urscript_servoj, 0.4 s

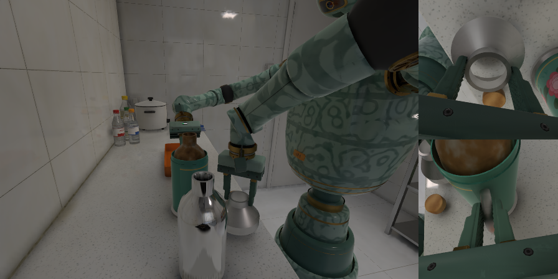R joints 69 38 -74 82 -87 66 101, 527 -81 159, 0 75 -66, 100 -1 0, 14. L joints 105 26 -125 110 106 -69 154, 410 122 106, 0 1 -100, 80 -60 -1, 55. Torso joints 360. Base. Camera 585 541 412, -20 -93 -31, -98 21 2
servoj([1.2068, 0.6573, -1.2963, 1.4398, -1.5271, 1.1546, 1.7591]) # right
rq_move(224) # right
servoj([1.8305, 0.4517, -2.1849, 1.9148, 1.8538, -1.2023, 2.6914]) # left
rq_move(128) # left
set_torso([0.360])
set_base([0.000, 0.000, 0.0000])

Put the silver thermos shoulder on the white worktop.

servoj([1.2085, 0.6589, -1.2960, 1.4424, -1.5268, 1.1565, 1.7609]) # right
rq_move(131) # right
servoj([1.7502, 0.4327, -2.2041, 1.8714, 1.7533, -1.1569, 2.6962]) # left
rq_move(70) # left
set_base([0.000, 0.000, -0.0003])
